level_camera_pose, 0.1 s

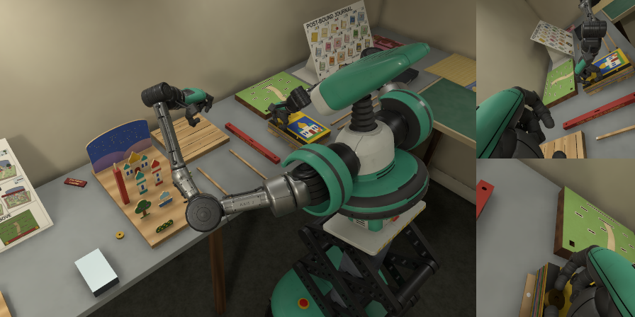R 157 958 1213, 0 100 0, -40 0 92, 11, tips 18 28 107, 18 64 109, 7 45 63, -10 42 56, -22 42 51. L -113 730 967, 16 96 21, -56 26 -79, 17, tips 17 -24 106, 17 -69 108, 7 -43 74, -10 -40 66, -21 -39 59. Base. Camera 992, 0 68 73, 100 0 0
R539740553500600500460500592011t500500500i500500500m500500500r500500500l500500500 L472683492516596521444526421017t500500500i500500500m500500500r500500500l500500500 B500500500

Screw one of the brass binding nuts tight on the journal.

R539740554501600500440500580014t500499500i500503499l501499501 Lm500500499l500500499
